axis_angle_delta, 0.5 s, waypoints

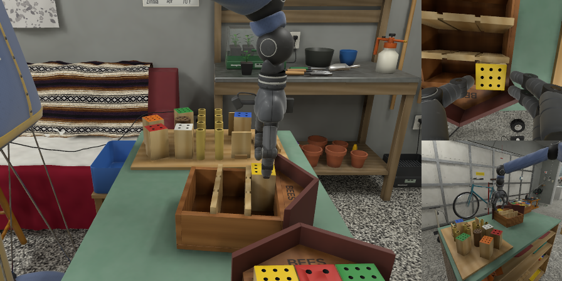R 858 -233 966, -1 1 -100, 11 99 1, 64, tips 0 -44 176, 15 43 178, -15 43 178. Base. Camera 719 -958 1319, 1 92 -38, 100 -1 0

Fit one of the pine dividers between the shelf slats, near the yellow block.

position: -1.0 8.8 4.1; rotation: -0.27 -0.02 0.96 1.6; gripper: 6.6; thumb: 0.0 -0.1 0.0; index: 0.0 0.1 0.0; middle: 0.0 0.0 0.0
base: 0.0 0.0 0.0
